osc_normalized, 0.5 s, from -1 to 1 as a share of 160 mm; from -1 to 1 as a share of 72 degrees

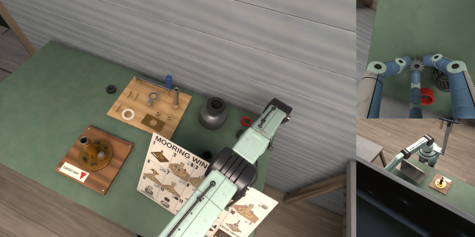R 675 -232 16, 6 -4 -100, 6 100 -4, 23, tips 0 -18 147, 19 11 146, -16 9 147. Base. Camera 144 -37 867, 48 18 -86, 40 -92 4

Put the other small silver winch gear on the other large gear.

[0.004, 0.004, 0.105, 0.000, 0.000, 0.000, 0.91, 0.000, 0.015, -0.005, -0.019, -0.012, -0.007, 0.026, -0.013, -0.012, 0.000, 0.000, 0.000]
